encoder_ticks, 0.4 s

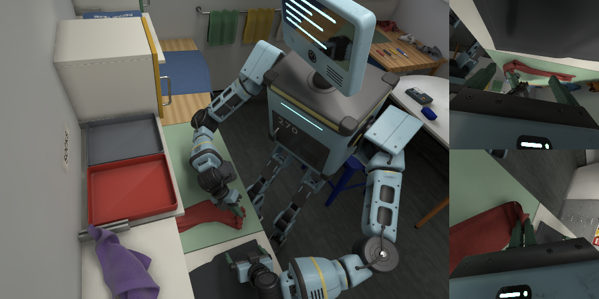R joints 59 24 -59 96 80 -73 30, 391 11 45, -25 63 -73, -27 68 68, 5. L joints 87 34 -83 68 123 -76 -97, 502 134 79, -36 -66 -67, 88 -48 0, 110. Torso joints 443. Base. Camera 854 272 1012, -51 -42 -75, -72 69 10
2723,2321,1377,3141,2955,1221,2395,5,3034,2438,1105,2822,3446,1188,941,110,443,0,0,2048

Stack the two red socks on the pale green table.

2661,2330,1448,3042,3114,1239,2196,0,3034,2438,1105,2821,3447,1187,941,110,443,0,0,2048
